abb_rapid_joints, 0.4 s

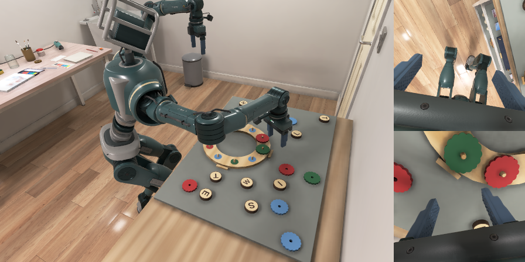R joints 121 72 -122 90 -82 79 13, 475 -454 82, 14 2 -99, -5 100 1, 67. L joints 137 32 -105 95 -50 98 -119, 397 127 294, 0 0 -100, 0 -100 0, 110. Torso joints 256. Base. Camera -98 -1064 760, 28 74 -62, 91 -40 -7
T_ROB_R: MoveAbsJ [120.5,71.9,-122.0,90.2,-82.2,79.3,12.6], vmax, fine, tool0;
T_ROB_R: g_MoveTo 67.1;
T_ROB_L: MoveAbsJ [137.1,32.1,-105.0,95.4,-50.0,98.0,-119.1], vmax, fine, tool0;
T_ROB_L: g_MoveTo 110.0;
Set_torso [255.9];
Set_base [0.0,0.0,0.0];

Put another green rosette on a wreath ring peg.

T_ROB_R: MoveAbsJ [113.9,69.3,-119.4,63.0,-78.6,79.3,-2.0], vmax, fine, tool0;
Set_base [-0.1,0.2,0.0];
